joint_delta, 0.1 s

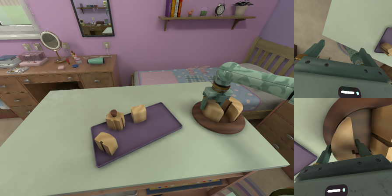R joints 78 77 -78 91 116 -99 -117, 447 -500 933, 1 0 -100, -32 -95 0, 74. L joints 116 64 -95 88 144 -128 70, 490 417 1113, 0 0 -100, 0 -100 0, 110. Torso joints 327. Base. Camera 150 -29 1372, 72 -26 -65, -34 -94 0

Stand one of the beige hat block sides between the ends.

R505503502504505491505500 B500500500
